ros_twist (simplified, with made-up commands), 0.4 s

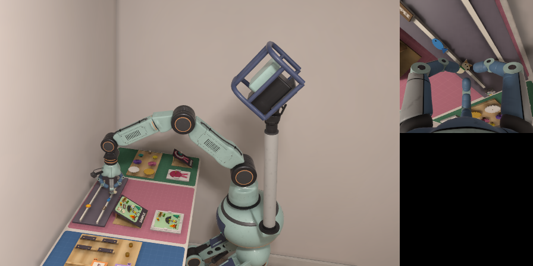R 562 -113 38, -1 0 -100, 9 -100 0, 30, tips 0 -23 133, 20 11 133, -20 12 133. Base. Camera 495 1226 1004, -22 -88 -43, -98 19 11

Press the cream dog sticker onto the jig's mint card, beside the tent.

twist: {linear: {x: -0.002, y: 0.000, z: -0.043}, angular: {x: 0.00, y: 0.01, z: -0.04}}
gripper: {position: 0.030}
thumb: {thumb_x: 0.000, thumb_y: 0.000, thumb_z: 0.000}
index: {index_x: 0.000, index_y: 0.000, index_z: 0.000}
middle: {middle_x: 0.000, middle_y: 0.000, middle_z: 0.000}
cmd_vel: {linear: {x: 0.000, y: 0.000}, angular: {z: 0.000}}
